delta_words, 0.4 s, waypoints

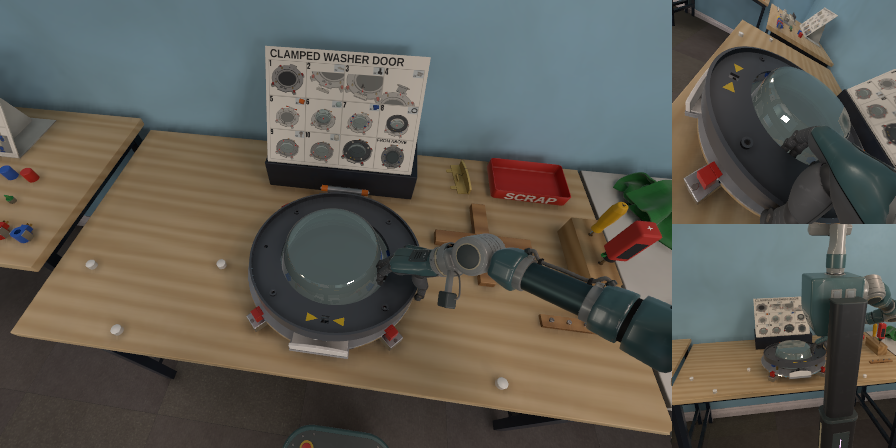R 142 706 314, -6 99 -8, -87 -1 50, 71, tips 15 0 124, 24 88 125, 6 86 126, -10 43 56, -22 42 51. Base. Camera 1604, 0 82 57, 100 0 0

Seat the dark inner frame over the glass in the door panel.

R right 1 near 1 tipaway 0 open 6t500501501i500505500m500510499r500498507l501498506 B500500500
